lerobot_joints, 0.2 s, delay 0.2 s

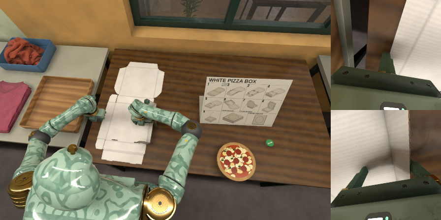R joints 94 24 -95 97 -132 104 43, 498 -87 18, 0 -6 -100, -2 -100 6, 108. L joints 64 36 -56 104 111 -134 -76, 500 194 13, 0 2 -100, -1 -100 -2, 0. Torso joints 234. Base. Camera 139 -273 997, 42 7 -90, 10 -99 -3
{"right_j1.pos": 94.2, "right_j2.pos": 23.8, "right_j3.pos": -95.1, "right_j4.pos": 96.7, "right_j5.pos": -132.0, "right_j6.pos": 103.6, "right_j7.pos": 42.6, "right_grip.pos": 98, "left_j1.pos": 64.1, "left_j2.pos": 35.9, "left_j3.pos": -55.6, "left_j4.pos": 103.8, "left_j5.pos": 111.1, "left_j6.pos": -134.3, "left_j7.pos": -76.1, "left_grip.pos": 0, "t1.pos": 233.9, "forward.pos": 0.0, "left.pos": 0.0, "turn_left.pos": 0.0}

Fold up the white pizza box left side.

{"right_j1.pos": 93.8, "right_j2.pos": 22.7, "right_j3.pos": -96.1, "right_j4.pos": 95.4, "right_j5.pos": -132.5, "right_j6.pos": 103.7, "right_j7.pos": 42.7, "right_grip.pos": 100, "left_j1.pos": 58.1, "left_j2.pos": 37.9, "left_j3.pos": -44.5, "left_j4.pos": 104.7, "left_j5.pos": 112.4, "left_j6.pos": -124.8, "left_j7.pos": -86.9, "left_grip.pos": 0, "t1.pos": 233.2, "forward.pos": -0.1, "left.pos": 0.0, "turn_left.pos": 0.0}
